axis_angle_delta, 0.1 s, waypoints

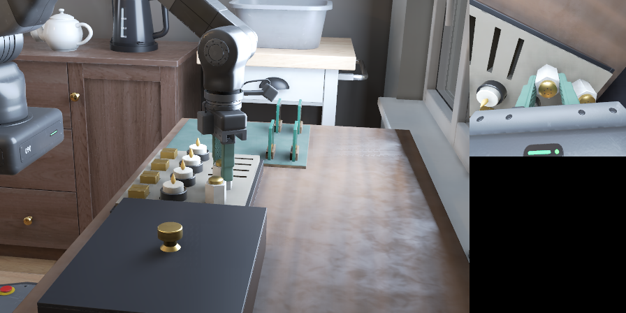R 623 -204 75, 0 0 -100, 50 -86 0, 33. Base. Camera 800 -1253 464, -14 94 -32, 99 15 1

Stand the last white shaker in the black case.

position: 0.0 0.0 -0.8; rotation: -0.26 -0.97 -0.01 0.1; gripper: 4.3
base: 0.0 0.0 0.0
